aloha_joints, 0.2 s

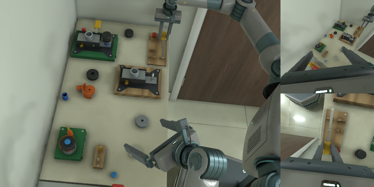R joints 73 65 -70 85 -94 93 -87, 604 -525 815, -1 7 -100, 97 26 1, 29. L joints 99 61 -45 132 -81 91 42, 493 235 1193, 62 -39 -68, -54 -84 0, 128. Torso joints 592. Base. Camera 451 649 2049, 11 -54 -84, -94 -32 8
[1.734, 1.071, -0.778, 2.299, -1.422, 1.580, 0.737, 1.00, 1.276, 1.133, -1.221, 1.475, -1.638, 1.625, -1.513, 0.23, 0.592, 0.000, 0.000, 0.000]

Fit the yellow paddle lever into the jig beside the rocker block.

[1.730, 1.073, -0.779, 2.302, -1.424, 1.577, 0.736, 1.00, 1.344, 1.067, -1.213, 1.454, -1.633, 1.699, -1.465, 0.00, 0.593, 0.000, 0.000, 0.000]
